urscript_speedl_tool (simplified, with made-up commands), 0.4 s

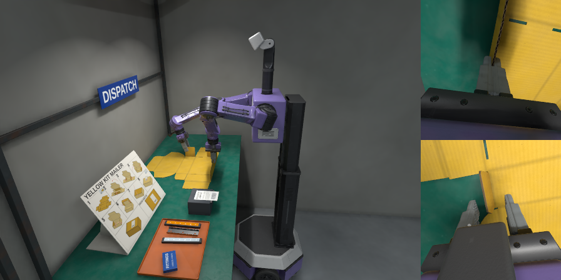R -192 731 1626, 31 95 -4, -15 0 -99, 46. L -4 728 1417, 0 100 0, -99 0 14, 3. Base. Camera 797, -1 38 92, 100 3 0

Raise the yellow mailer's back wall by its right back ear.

right: speedl(in_tool([-0.006, -0.002, 0.001, 0.00, 0.00, 0.00]), a=5)
right: rq_move(131)
left: speedl(in_tool([0.000, 0.000, 0.000, 0.00, 0.00, 0.00]), a=5)
left: rq_move(254)
set_base([0.000, 0.000, 0.000])
